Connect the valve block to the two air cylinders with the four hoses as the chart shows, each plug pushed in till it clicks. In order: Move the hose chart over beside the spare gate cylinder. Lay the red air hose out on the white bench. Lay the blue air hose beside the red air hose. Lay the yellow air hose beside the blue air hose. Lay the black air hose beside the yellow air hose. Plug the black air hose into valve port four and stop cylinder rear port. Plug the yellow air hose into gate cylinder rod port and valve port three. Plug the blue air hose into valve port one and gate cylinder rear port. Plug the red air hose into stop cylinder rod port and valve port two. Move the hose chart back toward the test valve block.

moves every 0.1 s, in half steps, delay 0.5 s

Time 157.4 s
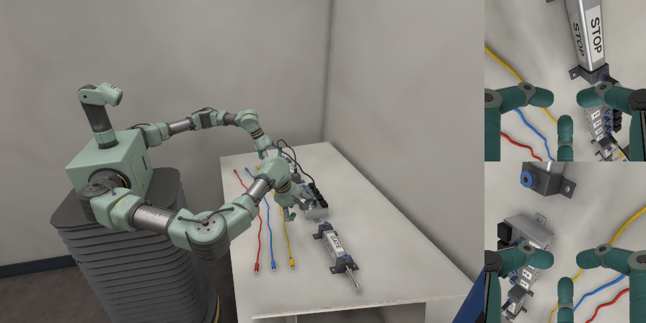C529 R533652427531593521405532501028t500478632i519511633m481511632e468608362 L523651515539591485589467532028t500522632i519489633m481489633e442606565

R472500436436472526500 L454504543557534543500
R475508442436472526500 L461512537557534543500
R482524453436472528500 L472528531557536543500
R488538464440474527500 L483540524555534541500
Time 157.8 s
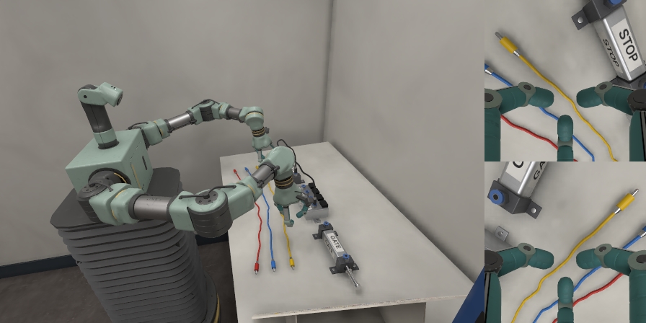C529 R528652416516598492403514479028t500478632i519511633m481511632e470595368 L515651523516598510598483506028t500522632i519489633m481489633e446593558

R493548473453480520500 L490548519544526534500
R496550481468486512500 L492550513529518522500
R496536487483492506500 L495536509
hold
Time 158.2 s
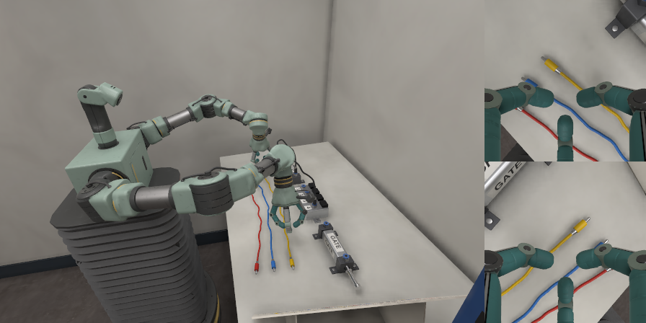C529 R524652405506592462407491463028t500478632i519511633m481511632e471587376 L508652531498593538599508486028t500522632i519489633m481489633e450585549

hold
hold
hold
hold
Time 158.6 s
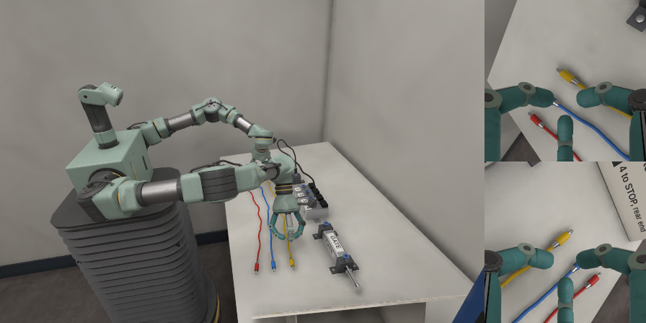C529 R523660400502580440414470458028t500478632i519511633m481511632e474589388 L506660534489580559593530477028t500522632i519489633m481489633e456587536

R498498500
hold
R496496499
hold
hold
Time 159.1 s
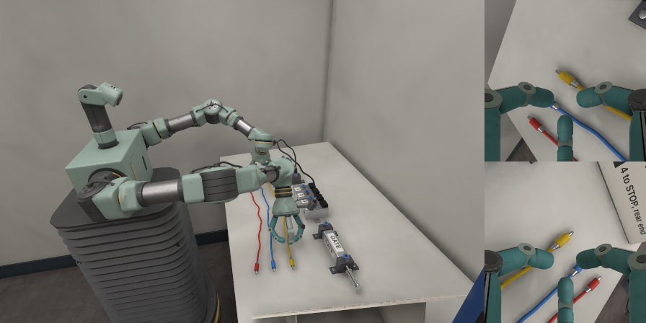C529 R523661400502579439414470458028t500478632i519511633m481511632e474590389 L506661535489580560592530476028t500522632i519489633m481489633e457588535

hold
R497510490500502500500 L497510512502496500500
R499524478500504500500 L495524522502490500500
R500542468 L494542533502486500500
R501550462500506500500 L493550537500482500500
R500552468 L494552531
R499550476 L495550526500490500500
R498542486 L494542515
R497534490 L495534509
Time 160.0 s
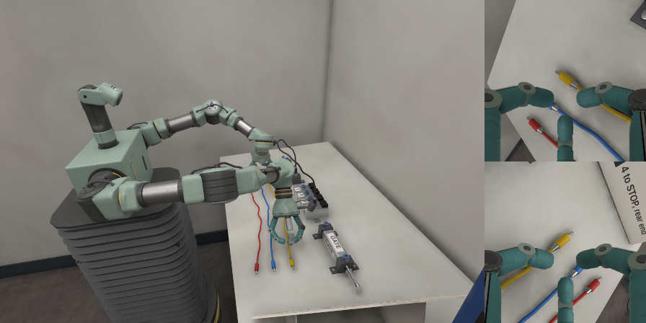C529 R523662399501579439414470459028t500478632i519511633m481511632e474590388 L506662536488579560593530478028t500522632i519489633m481489633e457589536

R497520494 L495520505
hold
R496508498500500502500 Lt500501501
Rt500504501i496498500m503498501 Lt500496501i496502500m504502500
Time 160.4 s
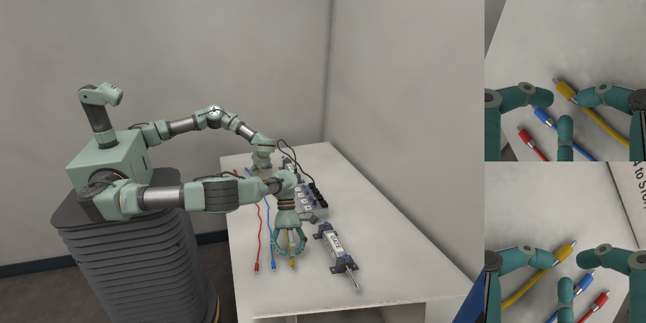C529 R523671393500579439413470461028t500478632i519511633m481511632e475597385 L505671541483579559594531485028t500522632i519489633m481489633e457597537

Ri495497500m503497501 Lt500495501m504503500
Rt500504501 Li496503500m504503500
Rt500504501i495497500m504496500 Lt500496501i496503500m504503500
Ri495497500m504496500 Lt500497500i496503500m504503500
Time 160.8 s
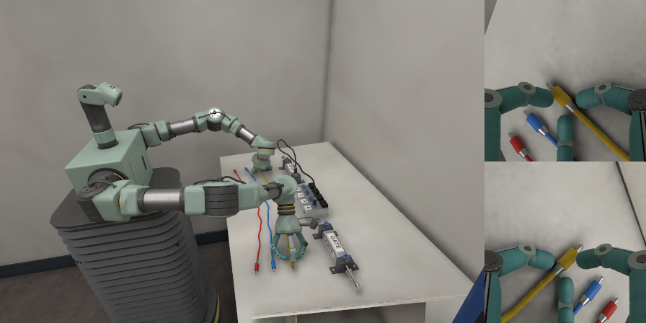C529 R524674393501580439413471461027t500478632i519511633m481511632e475599385 L505674542484579559594530486027t500521632i519489633m481489633e457598537

Rt500504500i495497500m504496500 Lt500496500i495502500m504503500
Rt500504500i499500500m504496500 Lt500496500i495502500m504503500
Rt500505500m504497500 Lt500496501i499500500m504503500
Rt500502500m500500499 Lt500501500m501501499
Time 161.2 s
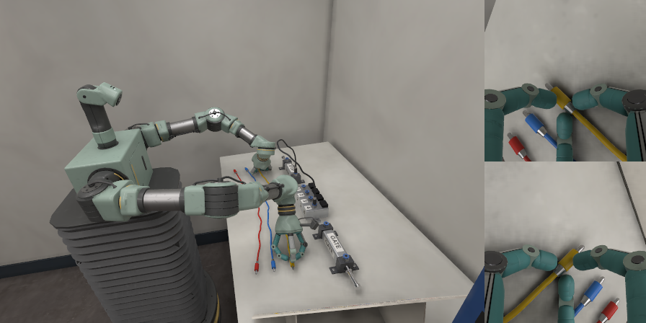C529 R524674393501580440413471460020t500482632i515509633m484510633e475599385 L506674542484580558595529486019t500517632i516491633m485490633e457598537

Rt500502497i494497496m504497496 Lt500498498i495503497m505503496
Rt500502497i493495496m505496495 L496504501t500498497i494504496m505504495
R496496498m505496496 L496496501
R496488499i495497498 L496488499
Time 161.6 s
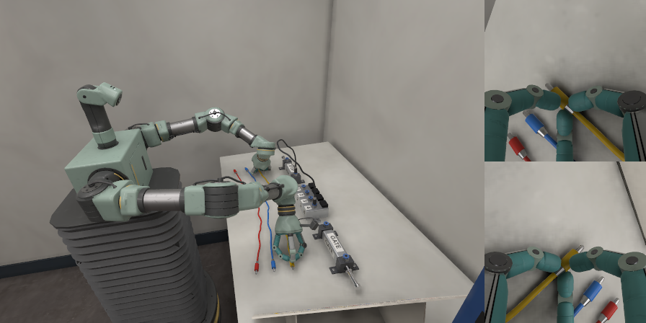C529 R524674393500580440413470461011t500487633i512507633m488507633e475599385 L505674542484579558594530486010t500513632i513493633m489493633e457598537

R498478504i497498499 L499478496t500497498
R497468508 L499468490t500496497i497501499m506504495
R496456516t500504497m505496496 L500456484t500495497m507505495
R495450522t500505497i498499500m506495496 L501450478t500494496m507505494
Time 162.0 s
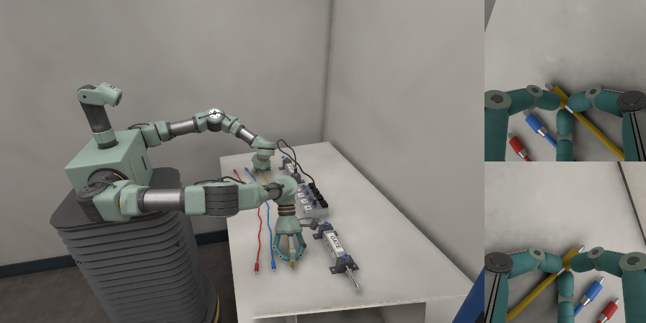C529 R524674393500580439413470461010t500487632i511507632m489507633e475599386 L505674542483579559594530486009t500512632i512493632m489493633e457598537

R496458520i497499499m506495495 L502460482i498501500
Rt500506496m507494494 Lm507506494
hold
hold
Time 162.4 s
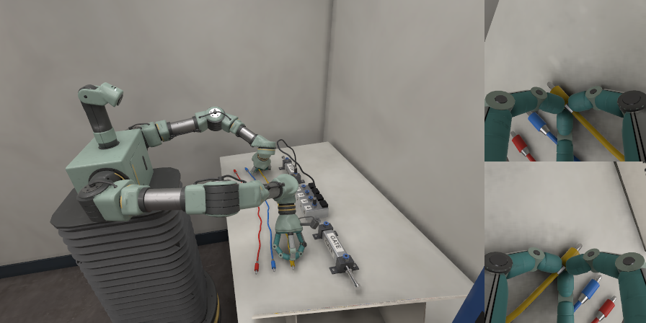C529 R524672393499579439413469461008t500487632i509505631m490507632e474596386 L505672541483579559594531486007t500512632i509495630m490493632e457596536

hold
Lt500494497i495503497m508505495
hold
hold
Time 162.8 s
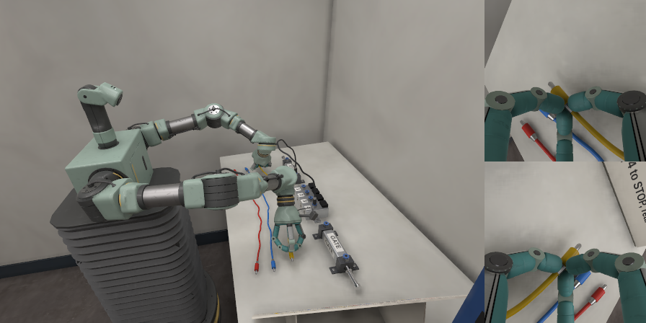C529 R523666396500579439413470461007t500487632i509505631m490507633e474593387 L506666539483579559594531486007t500512632i509495630m490493633e458593535

Rm506493494 Lt500494496i495503497m509506494
R498496498502502498500i497498498m507492493 L498494498498500498500t500493495i494503497m510506493
R505486495511508493500t500507495i496498498 L504484482491494491500t500493495m510507492
R509472491522514487500m508492493 L513468463482488484500
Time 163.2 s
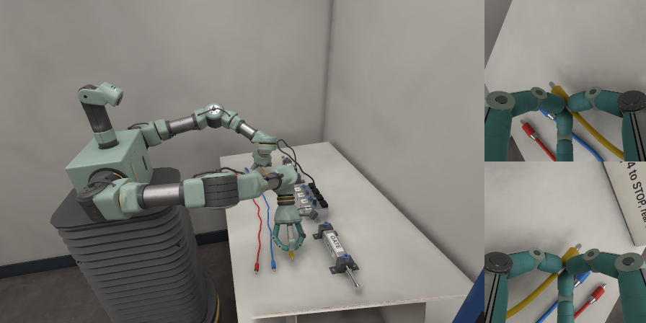C529 R523666396499579439413469461007t500487632i509505631m490507633e474593387 L506666539483579559594531486007t500512632i509495631m490493633e458593535

R514460488531520480500i497498499 L521456448473480474500i496502499
R516456486537522478500 L524450439469478472500
R516456484537524476500 L524448439468476470500
R518456484539524477500 L524450437468478470500
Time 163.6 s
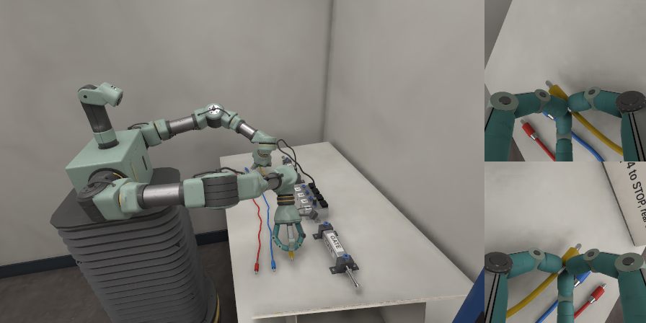C529 R523666396499579439413469461007t500487632i508505631m489506633e474593387 L506666539483579559594531486003t500511633i505497628m491493633e458592535

R518456484539526477500i498499500m508492492 L526450439468478470500
R518454484539526477500 L526450439468478468500
R516454484539526477500e476514434 L526450439468476468500
R516456486537526476500t500507496i494496496m510495493 L524450437468476468500
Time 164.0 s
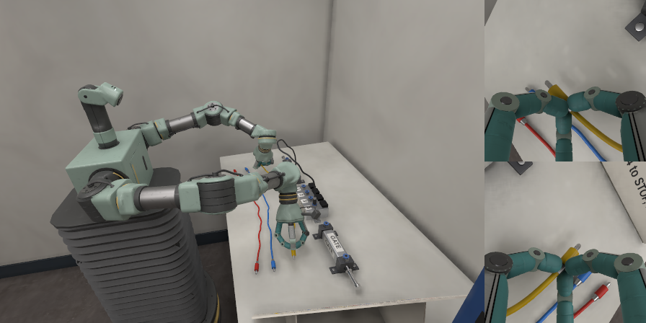C529 R526661394502588452407484466007t500487633i508504631m489506633e472591376 L510660531489588546598517492002t500511633i504497628m491493634e456589537

R516456484537524476500 L524452437468476470500
R516458484537524476500 L524456435468478470500e496518514
R518458484537524474500 L524464435468478470500
R520464484539526475500 L527472431466478469500
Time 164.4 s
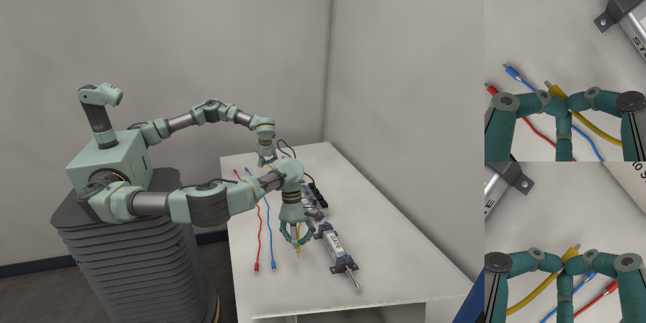C529 R529656393507595469403500476007t500487633i508504631m489506633e469590368 L514654522498595532600502501002t500511633i504497628m491493634e455587540

R522470483539526477500t500507496i495498498m509494493 L529478431466478467500
R525476481539526477500 L529486427466478469500
R529482477537524476500 L530490425468476468500
R531486478537524476500 L530494423468476470500
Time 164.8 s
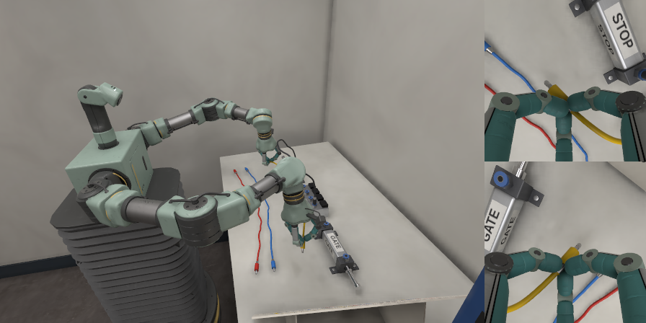C529 R532649391518598489402517493006t500487633i507504630m490506633e463593355 L519647510513598514598485516002t500511633i504498628m491493634e454588543

R533492476537524476500t500507495i496498498m510493492 L530494423468478468500
R533494476539526477500 L530496423468478470500
R533494476539526475500 L530496425468478468500
R535494476539526475500 L530496423466478469500
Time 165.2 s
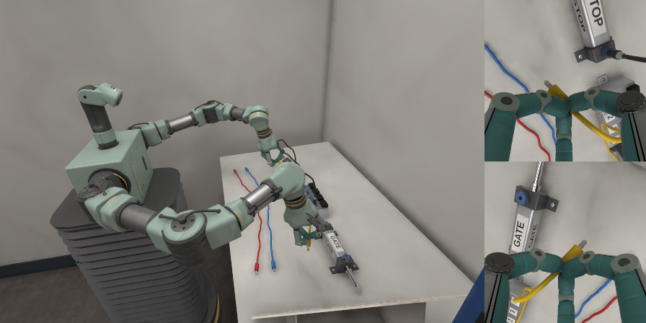C529 R536645389528596504404527509002t500489633i504502628m491507633e460596349 L524644500526597501592475529002t500511633i504498628m491493634e454592545

R535496476537526474500 L530496423466478467500
R535498478537526474500 L530498423466478467500
R535500482537526476500 L530498423468476468500
R532504488537524476500 L532498425468476470500
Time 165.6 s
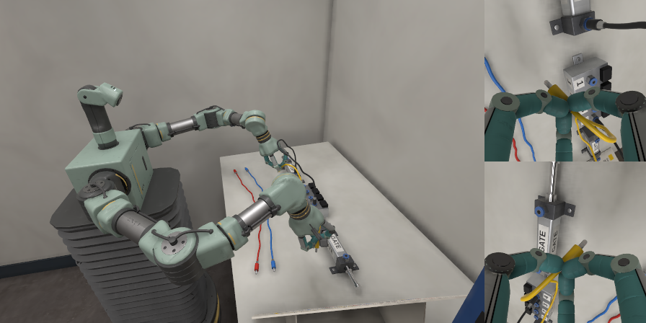C529 R542644385541590518410535528002t500489633i504502628m491507633e456602343 L529643488542590490583466545002t500511633i504498628m491493634e455599544

R533506494539524477500 L533500430468476470500e507550459
R532512498537524476500 L538506438468478470500e507542459
R536516505531520480500 L547514449475484475500e510526455
R539520509520514486500 L555524461482490482500
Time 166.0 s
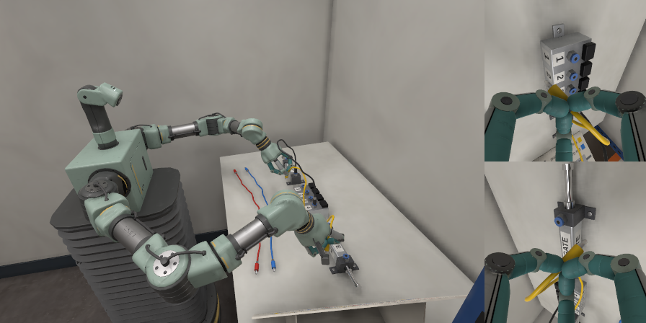C529 R549643381557577529422539549002t500489633i504502628m491507633e450611337 L536643474560577480569463562002t500511633i504498628m491493634e457610539

R537520513 L558524475
R531516512 L550524486
R519510510 L533516496498498498500
hold
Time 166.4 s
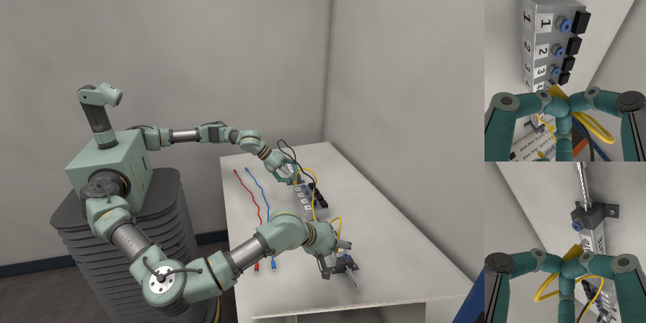C529 R554644380568565535432536564002t500489633i504502628m491507633e448617336 L541643464573565477556464575002t500511633i504498628m491493634e458615534

hold
R498496502 L498496502
hold
hold
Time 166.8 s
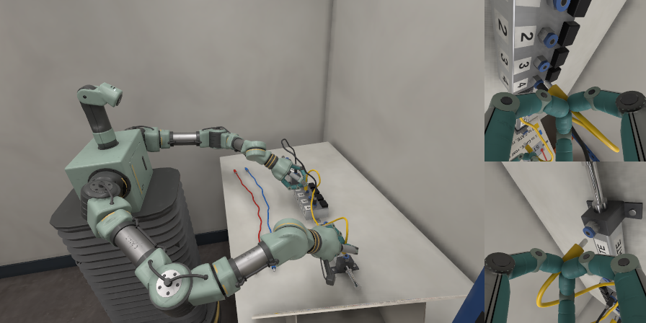C529 R561648381573558536439534571002t500489633i504502628m492507633e451622339 L551647458578557476550466580002t500511633i504498628m491493634e459619526

hold
hold
R496494503
L498496504
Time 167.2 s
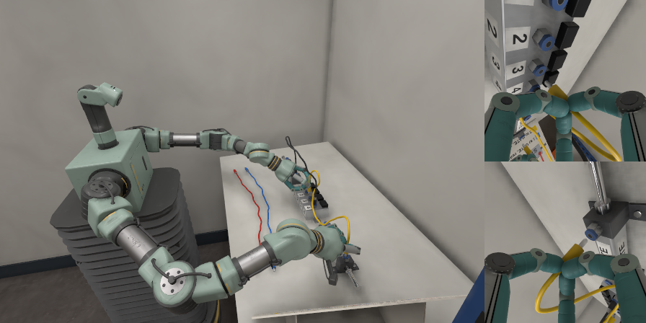C529 R562648382574557536439534571002t500489633i504502628m492507633e451622340 L552648458579557476549466580002t500511633i504498628m491493634e459620525

hold
R498494504
hold
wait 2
R498502502506500497500 L498504502
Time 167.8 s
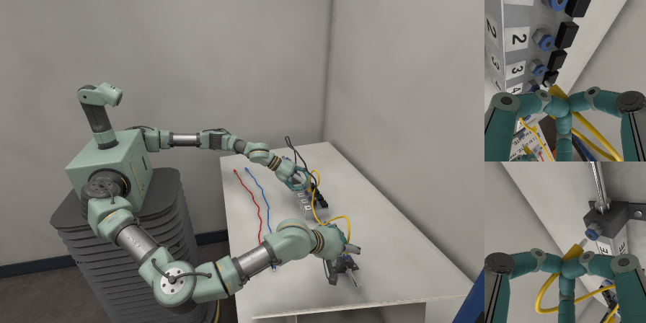C529 R562648382574557536439534571002t500489633i504502628m492507633e451622340 L552648458579557476549466580002t500511633i504498628m491493634e459620525

R499508504511500495500 L500510502
R499516504517500494500 L500518502500500502500
R501516504517500494500 L502518500
R501514508i497498499m509493493 L502516498t500493496i497501500m509507493
R505510511 L505512495
R504508515502500498500 L507510493
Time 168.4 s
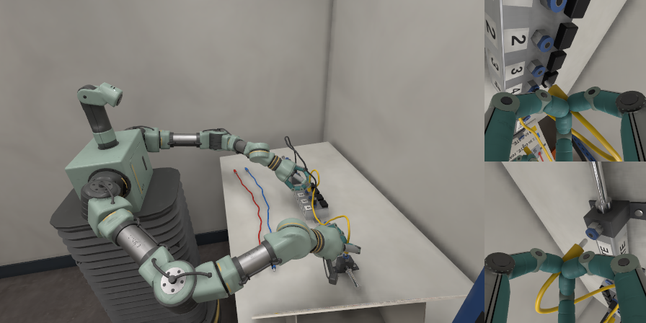C529 R562648382574557536439534571002t500489633i504502628m492507633e451622340 L553648459579557476549466580002t500511633i504498628m491493634e459620525

R506506515 L509508491e505494476
R500506512 L505508495e504492484
R497510506t500508495i496498498m509492491 L500510498t500492495i497502499m510508492e503488492
R496510499t500507496i497499499m508492493 L496514501t500491494i496502498m511508491
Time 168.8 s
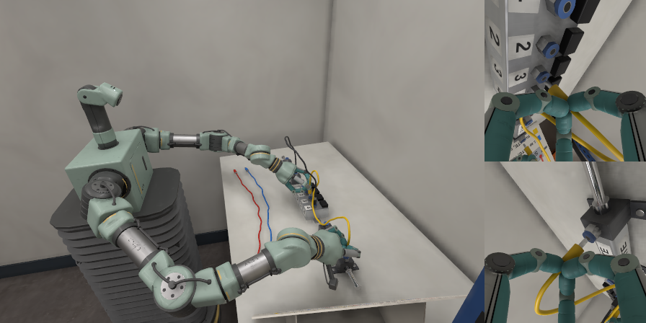C529 R563651383575552541439529574002t500489633i504502628m492507633e450626340 L553651458578558476549466580002t500511633i504498628m491493634e459621525

R494512497i496498499m509492492 L494516503i495503497m512509490
R494512497t500508495i495498498m510491491 L496518503t500490493m513509489
Rt500509494i494497497m511491490
hold
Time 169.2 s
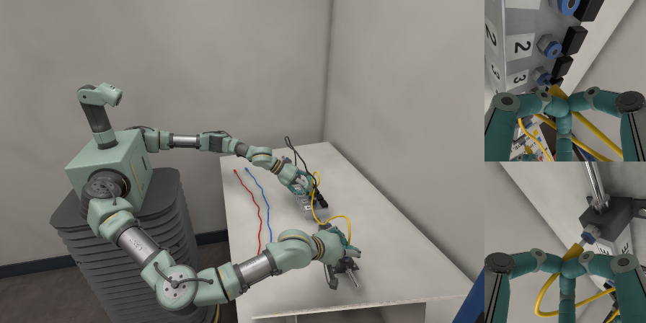C529 R564652384575551542440529574002t500489633i504502628m492508634e451627342 L555652457578557476549466580002t500511634i504498629m491493634e459621522

hold
hold
L498508502
L498500502
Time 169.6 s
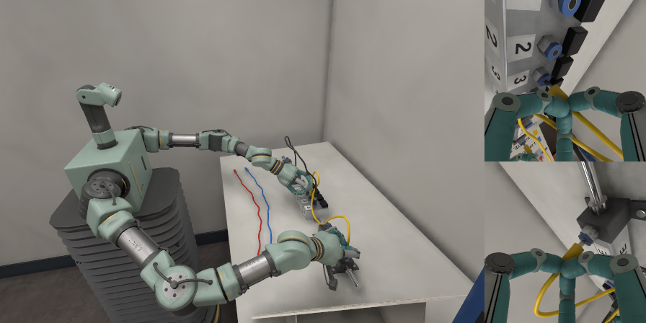C529 R563653384576550542440529574002t500489633i504502628m492507634e451628342 L554652457579557476549466580002t500511634i504498628m491493634e460620523

L498492502
L496484501
L493482505
L489482509t500491494i496502498m511508491
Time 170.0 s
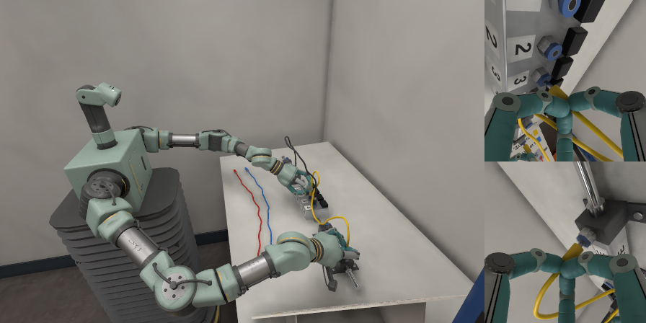C529 R563653384576550542440529574002t500489633i504502629m492507634e450628342 L554653457579557476549466580002t500512634i504498628m490494634e460620523

Lt500492495i497501499m510507492
R496504501
hold
Li497502499
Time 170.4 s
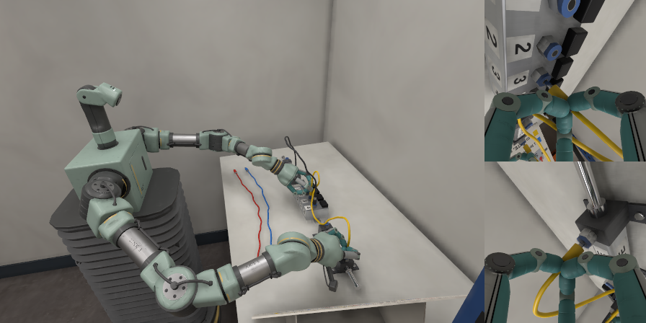C529 R563653384576550542440529574001t500489633i504502628m492507634e450628341 L555652458578558476549466580002t500511634i504498628m491493634e460619523

hold
hold
L493500505502500500500
L493504507504500501500
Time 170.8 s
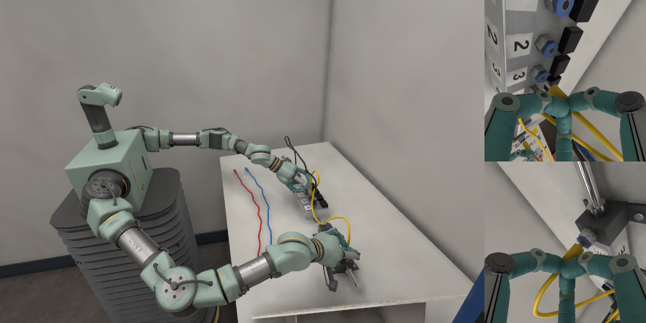C529 R563653384576550542440529574001t500489633i504502628m492507634e450628341 L553650458578558476549466580002t500511634i504497629m491493634e460618525

L495506505
L502506498504500501500
L507506493
L507508489
L505508493
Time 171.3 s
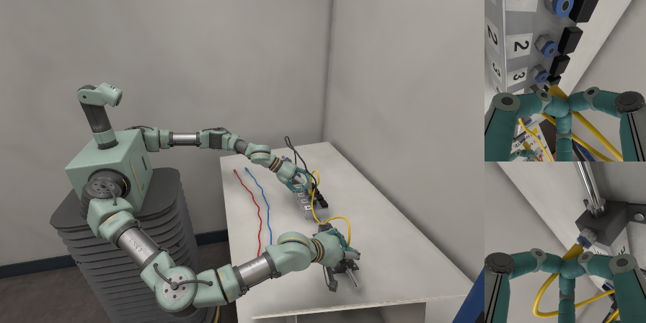C529 R563653384576550542440529574001t500489633i504502628m492507634e450628341 L553650458578558476549466580002t500511634i504497629m491493634e459618525

L500508498
Rm512492490 L498508500
L498510502
L498510502t500491494i496503498m512509491
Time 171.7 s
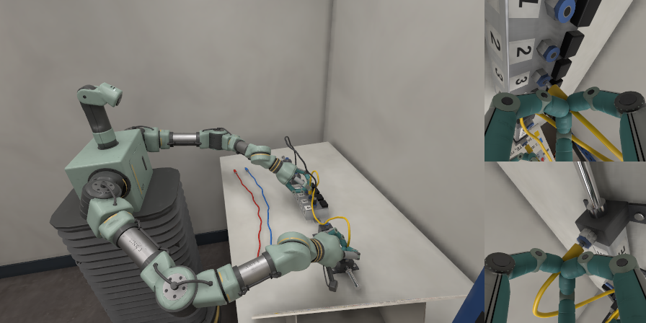C529 R563653384576550542440529574001t500489633i504502628m492507634e450628341 L554652459578558477550465579002t500511634i504497629m491493634e460618524

Lt500490493i495503497m513509490
Li494503497m513509489
hold
hold
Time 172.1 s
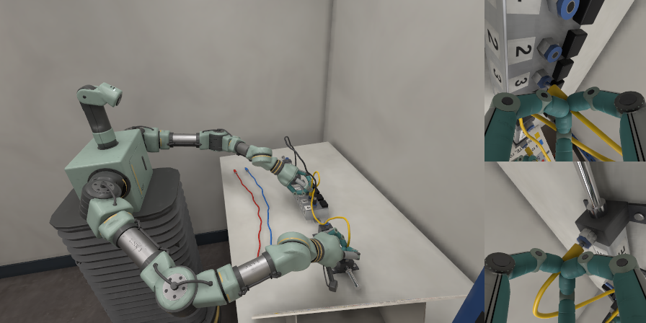C529 R563653384576550542440529574001t500489633i504502628m492507634e450628341 L554653458578558477550465579002t500511634i504498629m491493634e460619523

hold
hold
hold
hold
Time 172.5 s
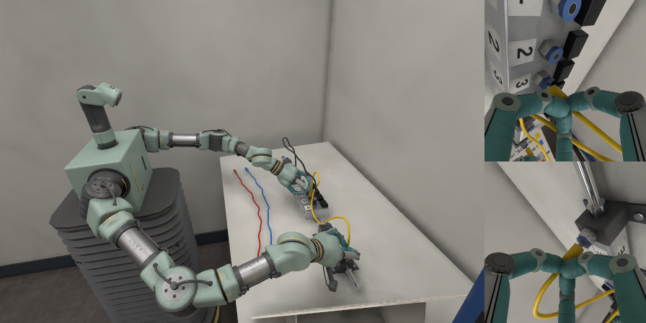C529 R563653384576550542440529574001t500489633i504502628m492507634e450628341 L554653458578558477550464579002t500511634i504498629m491493634e460620523

R498512500t500512491i492495494m516490486 L496514499t500487491i491505494m516511486
R498520500t500513491i491495493m517490485 L496522499t500487490i491505493m517511485
R498526498 L494530499t500486490
R496532499i491495493 L494534501m518512484
R496538499 L496540501
R498542500 L498544500
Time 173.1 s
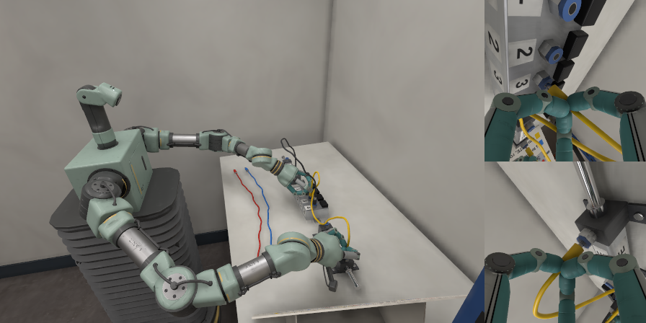C529 R563653384576550542440529574001t500489633i504502628m492507634e450628341 L554653458578558477549464579002t500511634i504498629m491493634e460620523

L498544500
Rm516487484
R498530502
hold
